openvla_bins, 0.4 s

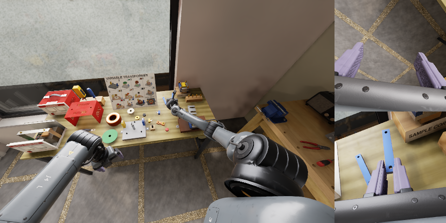R 48 -112 1034, 7 -29 96, 100 7 -5, 16. L -296 273 600, 0 61 80, 78 -50 38, 94. Base. Head -58 52. Camera 1671, 0 -62 -79

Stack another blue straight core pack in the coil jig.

166 141 74 128 123 122 1 128 128 128 128 128 128 255 128 128 128 128 128
